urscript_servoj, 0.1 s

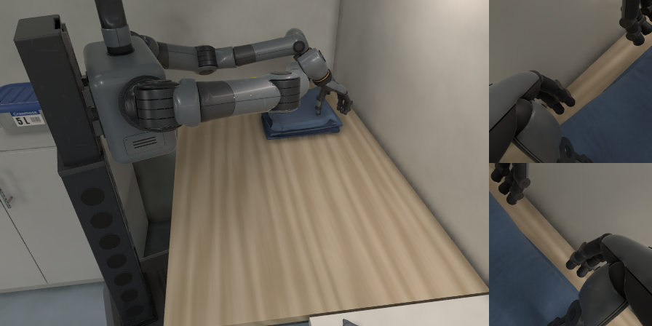R joints 84 23 -86 65 58 -63 74, 722 29 72, -6 0 -100, 100 -7 -6, 73, tips 17 2 124, 28 91 125, 6 92 125, -17 91 121. L joints 60 29 -33 54 53 -65 -4, 775 195 72, -5 2 -100, -91 42 5, 73, tips 17 -2 124, 28 -91 125, 6 -91 124, -17 -91 121. Torso joints 570. Base. Camera -18 -954 705, 30 75 -58, 92 -40 -4
servoj([1.4588, 0.3970, -1.4982, 1.1335, 1.0139, -1.1002, 1.2990]) # right
rq_move(61) # right
set_thumb([0.017, 0.002, 0.124]) # right
set_index([0.028, 0.091, 0.125]) # right
set_middle([0.006, 0.092, 0.125]) # right
set_ring([-0.017, 0.091, 0.121]) # right
servoj([1.0480, 0.5045, -0.5679, 0.9347, 0.9295, -1.1293, -0.0637]) # left
rq_move(62) # left
set_thumb([0.017, -0.002, 0.124]) # left
set_index([0.028, -0.091, 0.125]) # left
set_middle([0.006, -0.091, 0.124]) # left
set_ring([-0.017, -0.091, 0.121]) # left
set_torso([0.570])
set_base([0.000, 0.000, 0.0000])

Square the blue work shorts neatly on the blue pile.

servoj([1.4642, 0.4091, -1.4918, 1.1528, 1.0147, -1.1116, 1.3011]) # right
set_index([0.028, 0.092, 0.125]) # right
set_middle([0.006, 0.092, 0.124]) # right
set_ring([-0.016, 0.092, 0.121]) # right
servoj([1.0528, 0.5123, -0.5617, 0.9441, 0.9375, -1.1440, -0.0725]) # left
rq_move(61) # left
set_thumb([0.017, -0.001, 0.124]) # left
set_index([0.028, -0.092, 0.125]) # left
set_base([0.000, 0.000, 0.0001])
